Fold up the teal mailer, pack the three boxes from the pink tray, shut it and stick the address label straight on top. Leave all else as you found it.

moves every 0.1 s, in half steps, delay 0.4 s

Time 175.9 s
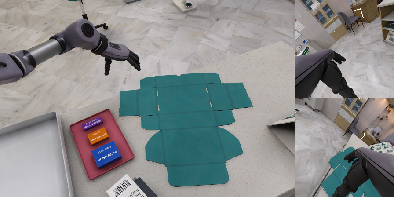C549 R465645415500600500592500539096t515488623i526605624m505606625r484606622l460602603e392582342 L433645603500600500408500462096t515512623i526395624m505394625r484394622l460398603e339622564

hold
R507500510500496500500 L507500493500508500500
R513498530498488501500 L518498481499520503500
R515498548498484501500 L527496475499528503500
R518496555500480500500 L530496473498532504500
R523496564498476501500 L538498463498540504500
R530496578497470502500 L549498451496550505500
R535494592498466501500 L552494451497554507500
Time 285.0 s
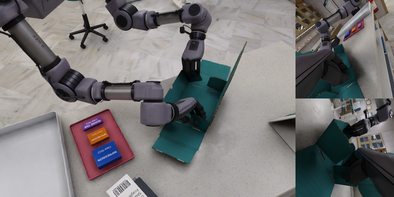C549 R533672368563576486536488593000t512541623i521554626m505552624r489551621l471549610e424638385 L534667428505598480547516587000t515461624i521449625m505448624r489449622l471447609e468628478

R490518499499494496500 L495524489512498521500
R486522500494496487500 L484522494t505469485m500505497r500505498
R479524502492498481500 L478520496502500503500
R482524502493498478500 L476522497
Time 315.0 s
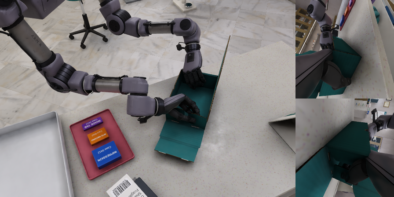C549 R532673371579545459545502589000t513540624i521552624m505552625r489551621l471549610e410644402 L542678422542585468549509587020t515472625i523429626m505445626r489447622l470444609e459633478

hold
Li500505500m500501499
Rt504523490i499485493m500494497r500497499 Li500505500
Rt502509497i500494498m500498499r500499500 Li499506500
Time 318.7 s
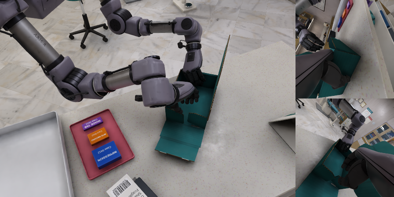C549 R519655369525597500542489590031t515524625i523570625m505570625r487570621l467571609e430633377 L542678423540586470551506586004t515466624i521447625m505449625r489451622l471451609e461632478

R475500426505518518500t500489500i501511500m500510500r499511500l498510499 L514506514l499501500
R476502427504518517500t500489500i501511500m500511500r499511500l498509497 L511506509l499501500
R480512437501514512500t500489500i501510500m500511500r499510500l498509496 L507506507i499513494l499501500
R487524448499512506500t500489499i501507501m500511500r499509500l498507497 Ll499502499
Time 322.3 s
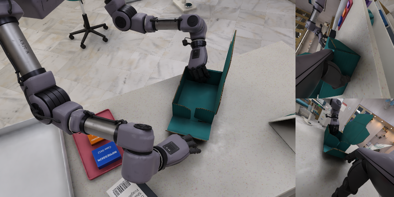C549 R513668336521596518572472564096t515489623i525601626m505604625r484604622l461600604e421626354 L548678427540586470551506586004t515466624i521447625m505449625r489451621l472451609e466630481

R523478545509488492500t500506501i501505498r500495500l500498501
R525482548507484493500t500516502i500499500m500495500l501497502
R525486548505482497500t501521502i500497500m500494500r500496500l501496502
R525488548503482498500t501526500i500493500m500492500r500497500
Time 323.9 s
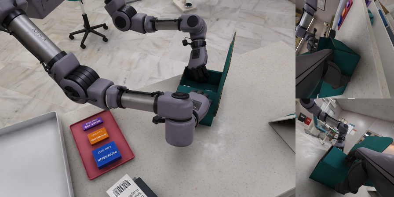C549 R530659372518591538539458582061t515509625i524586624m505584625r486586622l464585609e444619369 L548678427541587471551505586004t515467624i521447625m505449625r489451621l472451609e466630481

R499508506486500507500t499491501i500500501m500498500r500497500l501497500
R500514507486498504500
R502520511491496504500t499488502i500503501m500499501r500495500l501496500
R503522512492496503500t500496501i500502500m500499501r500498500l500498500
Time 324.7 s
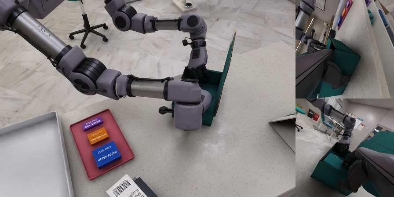C549 R531663376511596526537471588045t515518624i523577626m505577625r486578622l465578609e448618375 L548678427541587471551505586004t515466624i521447625m505449625r489451621l471451609e466630481

R498516501488500503500t500506499i500496500l501496500
R498516501488500503500t500504499i500497500m500498500
R498516501489500505500i500497500l500498500
Rt500503500m500498500r500499500l500498500
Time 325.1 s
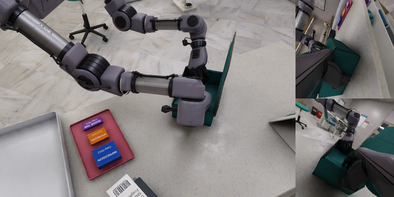C549 R532667377508598520536479591039t515522624i523574625m505576625r487573622l466573609e451617378 L548678427541587470551505586004t515466624i521447625m505449625r489451621l472451609e466630481

R500504500497500502500i500497500m500498500
R500502500m500498500l500498500
Rt500502500i500497500m500498500r500499500l500498500
Rt500503500i500497500m500498500l500498500
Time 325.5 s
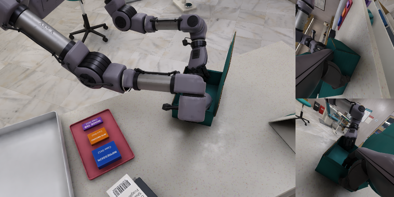C549 R532670377505599512536487592031t515526623i523571625m505574625r487571622l467570609e451617380 L548678427540587471551505586004t515466624i521447625m505449625r489451622l472451608e466630481

R498506501497500499500r500499500l500498500
R497516499490500499500t500504499i500496499m500498500l500498500
R496526501484498501500t501505499i500495499m500497500r500499500l500498500
R495530503481498501500t501505499i500495499r500498500
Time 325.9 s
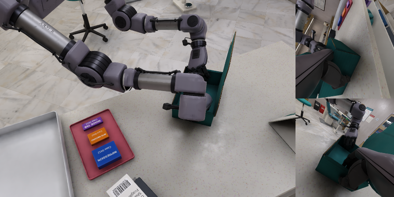C549 R532670377504599511537488592028t515528623i523570625m505572625r487570622l468568609e452617381 L548678427540587471551505586004t515466624i521447625m505449625r489451621l472451608e466630481

R494530502481498501500t501506499i500494499m500498500l500499500
R493532500481496501500t501507499m500498500
R492530498484496501500t501508498i499493499m500497500r500498499l500499500
Rt500509498i499492499m500497500l500498500
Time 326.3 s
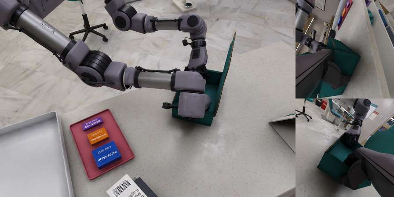C549 R532673377504600504536495593024t515530623i522568625m505569625r487569622l468566609e452618383 L548678427540587471551505586004t515466624i521447625m505449625r489451622l472451608e466630481

Rt500509497i499491498m500496499
R494506499500500500500t501510497i499491498m500496499l500498500
R496506498503500498500t501511497i499491498m500496499
R496506498508500497500t502512497i499491498l500499500 Li499509496
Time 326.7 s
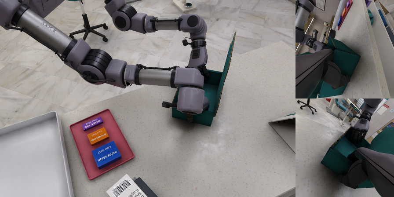C549 R531678376505600492534506594018t515533623i522566625m505567625r487567621l468565609e451619387 L548678427540587471551505586004t515466624i521447625m505449625r489451622l472451608e466630481

R495506496512498497500t502513496i499490497m500496499r500499500l500499500
R495504496514498496500t502514496i499488497m500495499l500498500
R495504496516498494500t502514495m500494498
R496504498516500494500t502515495i499486496m500493498r500499500
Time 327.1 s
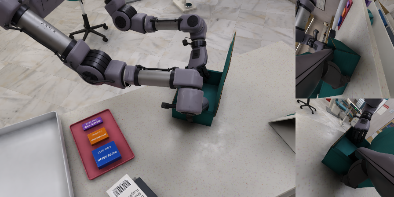C549 R531678376506600494534504594014t515535622i522564625m505565625r487566621l469562609e450620387 L548678427540587470551505586004t515466624i521447625m505449625r489451621l472451608e466630481

R495504496516500494500t502516494i499486495l500497499
R495502496516498494500t502517494i499485495m500493497r500499500
R496502498514498496500t503518493i499485495m500493497r500498500
Rt503518493i499484494m500492497
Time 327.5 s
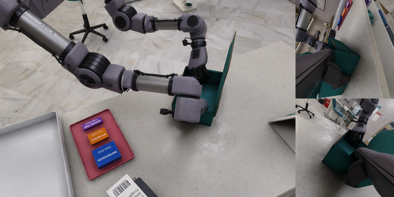C549 R531678375510599505533492594011t515537622i522563625m505564625r488565621l469563610e449620382 L548678427541587471551505586004t515466624i521447625m505449625r489451622l472451608e466630481

hold
Rt503519492i499483493r500498500l500497499
hold
Rt503521491i499482493m500492496r500497499 Li499508497m500512493
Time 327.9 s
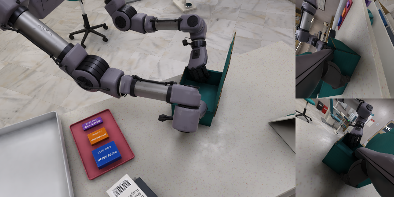C549 R530678375512598513531483593009t515539622i522563625m505563625r488564621l469563609e449619379 L548678427540587470551505586004t515466624i521447625m505449625r489451622l472451609e466630481

hold
hold
hold
R499500503
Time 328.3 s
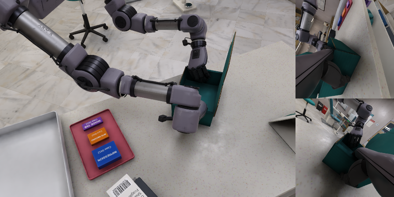C549 R530678375512598513531483593008t515539622i522562625m505563625r488563621l469563609e449619379 L548678427541587470551505586004t515466624i521447625m505449625r489451622l472451609e466630481

hold
R501500504
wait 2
R498502504497500485500
R495504503491500472500
R492506506489500466500
R493506504489500466500t503519492m500492496l500498500
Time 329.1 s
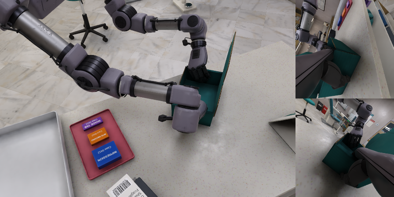C549 R530678375512598513532483593008t515539622i522562625m505562625r488563621l469563609e449619379 L548678427540587470551505586004t515466624i521447625m505449625r489451622l472451609e466630481

R493508504489498466500
R493508504489498466500
R492508503488498467500
R492510503489500469500i499486495m500495498r500499500l499498500
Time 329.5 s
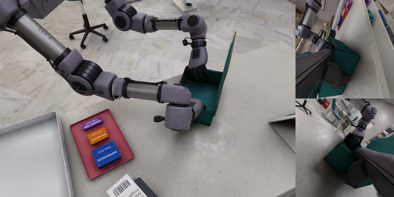C549 R530678375527596508529484594007t515540622i522561625m505562624r488563621l469562609e441627381 L548678428541587470551505586004t515466624i521447625m505449625r489451622l472451608e466630481

R492512503493500478500t503521491i499485494m500494498l500499500
R492514503495498489500t502524489i499487495m500496499r500499500
Rt502525489i499486495m500495499l500499500
Rr500499500
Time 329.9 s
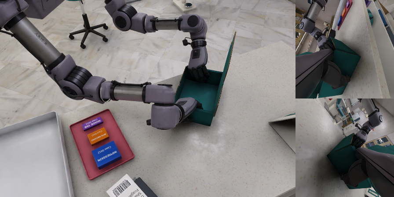C549 R530678375551586500524486596005t516539622i521558624m505559623r488561620l469561609e429635385 L548678428541586470551505586004t515466624i521447625m505449625r489451622l472451608e466630481

Rt501519492i499489496m500496498
R495520503t500506497i500496498m500499499
R495522503t500500499i500500499m500501500r500501500l500501500
R493526504t500499500i500501500m500501500
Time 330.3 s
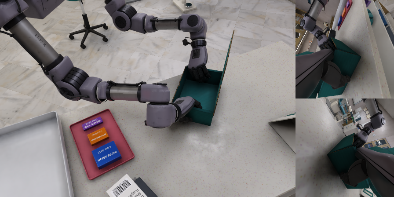C549 R530677375554584498524487596004t517540622i521558624m505559624r488560620l469561609e428636385 L548678428541586470551505586004t515466624i521447625m505449625r489451621l472451608e466630481

R492528506i500501500m500501500r500502500l500502500
R491530504t499500500i500502500m500502500r500502500l500502500
R491530504
Rt500501499i500501500m500501500r500500499l500501500
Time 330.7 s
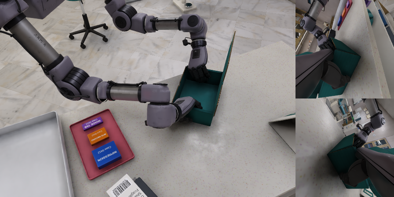C549 R530677375554584498524486596006t517538622i521558624m505559624r488560620l469561609e428636385 L548678427541586470551505586004t515466624i521447625m505449625r489451621l472451608e466630481

R489530505t500502499m500499500r500499500
Rm500499500
hold
Rt500503499
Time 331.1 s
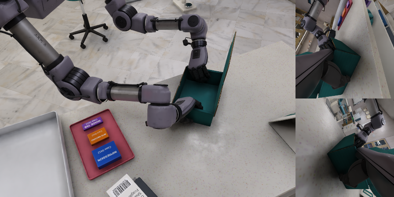C549 R531678376555583499524486596011t517535623i522561624m505561624r488562620l469563609e428636385 L548678427540587470551506586004t515466624i521447625m505449625r489451621l472451608e466630481

hold
Rt498495501i500502501m500501501r500501501l500499500
R488526503495496496500t498494502i500499501m500498502r500498501l501495500
R487522502493494500500t499495502i500498501r500497501
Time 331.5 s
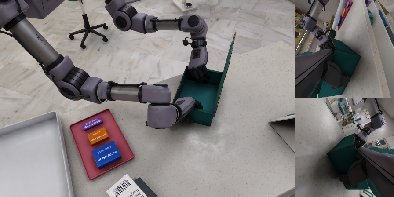C549 R531678376555584499524486596011t517535623i522561624m505560624r488562620l468563609e428636385 L548678427540587470551506586004t515466624i521447625m505449625r489451621l472451608e466630481

R487518502491494501500i500496500m500496500r500496500l501495500 Lt503470487l500503499
R487512502491494501500i500495500m500494500r500495500l501495500
R489508502492494503500i500495500m500494500r500495500l501495500 L497506499
R487506502492496503500t500502500i500499500m500499500r500495500l501496500 L494506499
R469506494494502502500t501510497i500496498m500499498r500496500 L484506491498504501500
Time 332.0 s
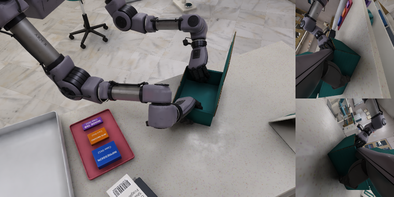C549 R530678376553585499522488597015t515529624i522560625m505559626r488560622l469559609e430635385 L548678427540587470551506586004t515466624i521447625m505449625r489451622l472451608e466630481

R450506486496508501500t502521493i499491496m500496497 L472506480498510501500
R441506479497512499500t503529488i499485493m500493496r500496498 L466506474498512501500
R439506481499514498500t503527488i499484493m500492496r500494498 L463506474500512500500
R441506484499514498500i499482492m500491495l500499500 L466506474500512500500
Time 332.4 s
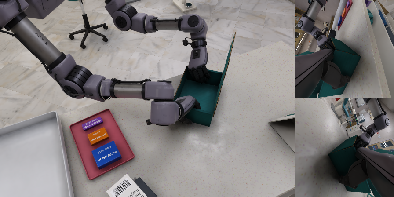C549 R529678376549587497519493598011t515530625i521557626m505556626r489554622l471554609e429636386 L548678427540587470552505585004t515467624i521447625m505449625r489450622l472451609e466630480

R445504486499512498500t503526488l500497499 L467506476498510501500
R465504490499508498500m500491496 L478506486498506501500
Rr500494497
hold
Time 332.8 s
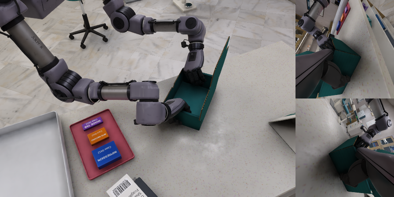C549 R517678373549587492528494596004t516537623i521556625m505555625r489553622l471553609e416641386 L541678422538586467560505580004t515467624i521447625m505449625r489450622l472451609e463630476

hold
Rt502520492i499487495m500494497r500496498l500499500 Lt502477492i500506498m500509495r500506497
Rt501507498i500496499m500498499r500498499 Lt501492498i500502499m500503498r500502499l500501500
Rt500499500i500501500m500501500r500501500l500501500 L498504501t500500499i500499500m500499500r500499500l500499500
